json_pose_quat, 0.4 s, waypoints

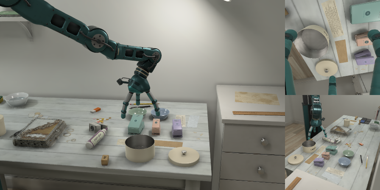R 531 -81 172, 0 0 -100, 100 0 0, 148, tips 0 -84 153, 73 42 153, -73 42 153. Camera -191 -1122 749, 54 76 -37, 81 -59 -3
{"arm": {"position": [0.531, -0.081, 0.172], "rotation": [0.000, -0.707, -0.707, 0.000], "gripper": 0.148, "thumb": [0.000, -0.084, 0.153], "index": [0.073, 0.042, 0.153], "middle": [-0.073, 0.042, 0.153]}}

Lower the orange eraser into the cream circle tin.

{"arm": {"position": [0.538, -0.073, 0.173], "rotation": [-0.002, -0.688, -0.725, -0.012], "gripper": 0.133, "thumb": [0.000, -0.072, 0.153], "index": [0.063, 0.036, 0.153], "middle": [-0.063, 0.036, 0.153]}}
